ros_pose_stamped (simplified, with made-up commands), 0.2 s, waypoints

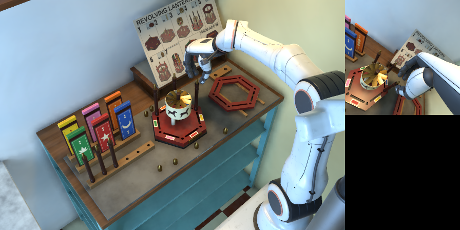R 610 -140 239, 3 -1 -100, 100 -1 3, 28, tips 21 41 177, 34 91 178, 9 91 178, -14 57 93, -30 56 85. Base. Camera -92 539 1129, 52 -41 -75, -64 -77 -2
pose: {position: {x: 0.6101, y: -0.1399, z: 0.2387}, orientation: {x: 0.711, y: 0.703, z: 0.007, w: 0.012}}
gripper: {position: 0.0283}
thumb: {thumb_x: 0.0214, thumb_y: 0.0414, thumb_z: 0.1766}
index: {index_x: 0.0336, index_y: 0.0912, index_z: 0.1783}
middle: {middle_x: 0.0088, middle_y: 0.0908, middle_z: 0.1781}
ring: {ring_x: -0.0136, ring_y: 0.0567, ring_z: 0.0935}
little: {little_x: -0.0299, little_y: 0.0557, little_z: 0.0847}
base: {forward: 0.0000, left: 0.0000, turn_left: 0.000}

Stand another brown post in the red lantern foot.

pose: {position: {x: 0.6099, y: -0.1268, z: 0.2620}, orientation: {x: 0.711, y: 0.703, z: 0.006, w: 0.010}}
gripper: {position: 0.0282}
thumb: {thumb_x: 0.0216, thumb_y: 0.0411, thumb_z: 0.1766}
index: {index_x: 0.0342, index_y: 0.0918, index_z: 0.1783}
middle: {middle_x: 0.0088, middle_y: 0.0916, middle_z: 0.1781}
ring: {ring_x: -0.0136, ring_y: 0.0568, ring_z: 0.0927}
little: {little_x: -0.0298, little_y: 0.0554, little_z: 0.0842}
